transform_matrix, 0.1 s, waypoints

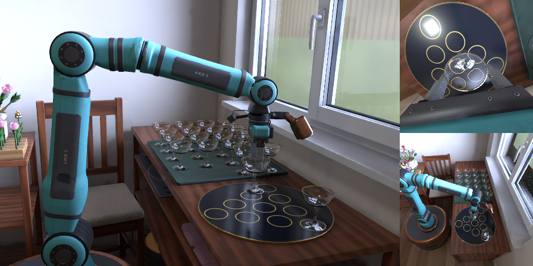R 606 235 909, 0 0 -100, -30 95 0, 86. Base. Camera 743 -934 1295, -26 93 -25, 96 28 3
matrix: -0.954 -0.301 -0.005 0.606 -0.301 0.954 0.003 0.235 0.004 0.004 -1.000 0.909; gripper: 0.086
base: 0.000 0.000 0.000

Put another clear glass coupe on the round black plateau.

matrix: -0.906 -0.423 0.001 0.650 -0.423 0.906 0.006 0.182 -0.003 0.005 -1.000 0.908; gripper: 0.082
